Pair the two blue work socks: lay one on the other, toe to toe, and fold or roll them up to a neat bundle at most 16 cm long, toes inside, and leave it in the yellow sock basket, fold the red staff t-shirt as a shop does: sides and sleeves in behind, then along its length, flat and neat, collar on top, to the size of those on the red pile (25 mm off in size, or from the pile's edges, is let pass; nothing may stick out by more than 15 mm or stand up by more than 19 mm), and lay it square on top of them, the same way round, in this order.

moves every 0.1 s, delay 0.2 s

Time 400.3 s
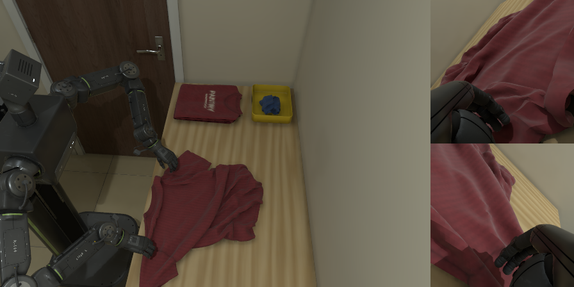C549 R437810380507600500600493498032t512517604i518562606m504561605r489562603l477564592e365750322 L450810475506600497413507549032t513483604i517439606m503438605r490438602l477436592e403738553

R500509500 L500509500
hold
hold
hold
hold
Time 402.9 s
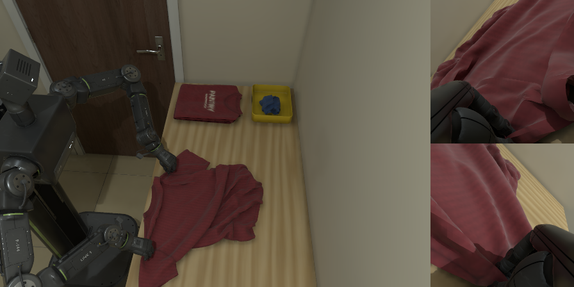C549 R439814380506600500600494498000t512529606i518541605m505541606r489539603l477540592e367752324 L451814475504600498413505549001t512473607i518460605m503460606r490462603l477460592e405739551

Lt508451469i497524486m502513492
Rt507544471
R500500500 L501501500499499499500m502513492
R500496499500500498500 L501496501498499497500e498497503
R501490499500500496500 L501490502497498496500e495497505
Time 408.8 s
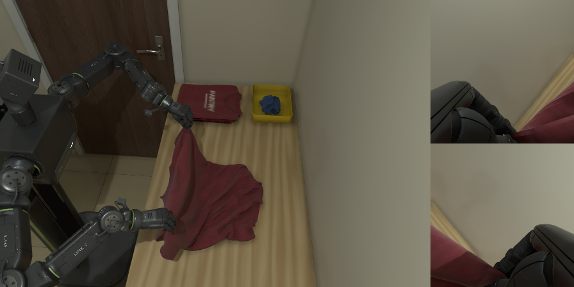C549 R470744377543589511586455523000t512531605i518540605m503541606r489539603l477540592e374730319 L478745485540589480420545540000t512471606i518460605m503461606r490462603l477460592e394716562

R515453498501494497500 L515453503499504498500
R513454499501495497500 L513454503498503497500
R511454499501495497500 L512455503498503497500e507483493
R511454499501496497500 L511454503498503497500
R511454499501496496500 L511453503498503497500
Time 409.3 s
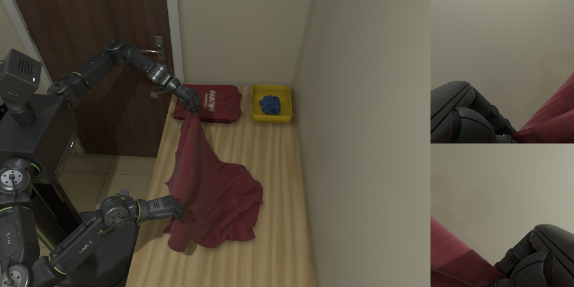C549 R477725376545588516583452529000t512531605i518540605m503541606r489539603l477540592e382726322 L485725486542588476424548544000t513471606i518460605m503461606r490462603l477460592e397710560

R510454499501496496500 L511453503498502497500
R510454498501497496500 L511454503498502496500
R509454499501497496500 L510455503498502496500
R509456499501497496500 L509456503498502496500
R508458499501497496500 L508458503498502497500
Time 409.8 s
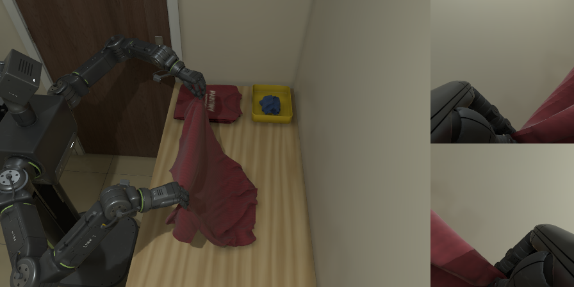C549 R482705376548585520579448533000t512531605i518540605m503541606r489539603l477540592e390721326 L491705487544585472428553545000t513471606i518459605m503461606r490462603l477460592e400704556

R507461499501497497500e515483511 L507461503498501497500e506493492
R506464499501497497500 L506464502498501497500e508486489
R505468499501498497500 L506468502499501497500
R504472499501498497500 L505472502499501498500
R503482500 L503482502
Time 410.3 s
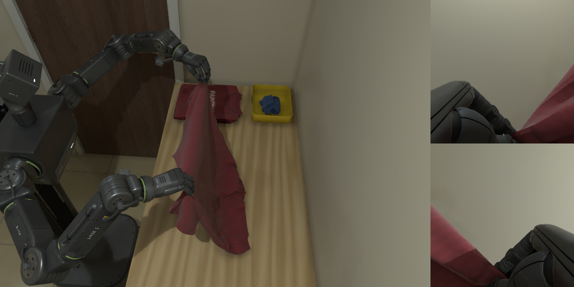C549 R486689376551583524575444536000t512531605i518540605m503541606r489539603l477540592e396714330 L494689488547583469431556546000t513471606i518459605m503461606r490462603l477460592e404699552

R501490500 L501490501
L499496500500500499500
hold
L498499500
hold
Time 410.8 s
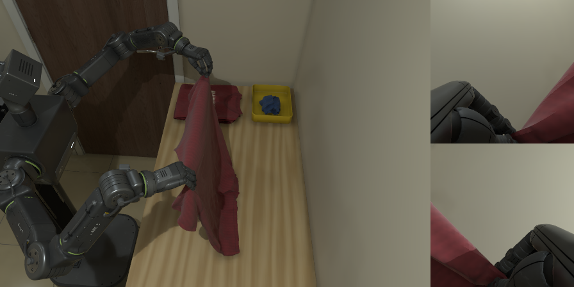C549 R487685376552582525574443536000t512531605i518540605m503541606r489539603l477540592e398712332 L496685488548582468432557546000t513471606i518459605m503461606r490462603l477460592e405697551

hold
hold
hold
hold
R498496500e501496501 L498495500e501496499
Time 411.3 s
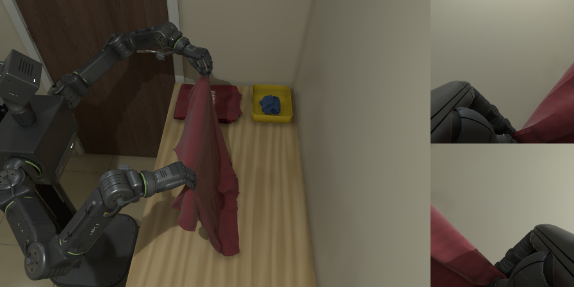C549 R487685376552582525574443536000t512531605i518540605m503541606r489539603l477540592e398712332 L496685488548582468432558546000t513471606i518459605m503461606r490462603l477460592e405697551

R498490500e501491501 L498490500e501490499
R498482500e501483501 L498483500e501483499
R498476500e502478502 L498476501e502478498
R498470500e503473503 L498470501e503475497
R498469500e503473503 L498469500e503473497
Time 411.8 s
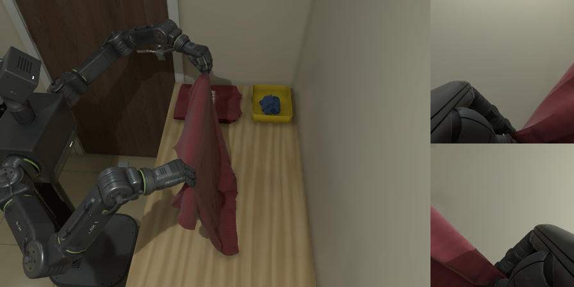C549 R487680376552582525574443536000t512531605i518540605m503541606r489539603l477540592e398707332 L496680488548582468432558546000t513471606i518459605m503461606r490462603l477460592e405693551

R498469500e503472502 L498469500e503472497
R499472500e502473501 L498471500e502472498
R499472500e501473501 L498472500e502473498
R498474500e501474501 L498474500e502474498
R498475500e501476501 L498475500e502476498
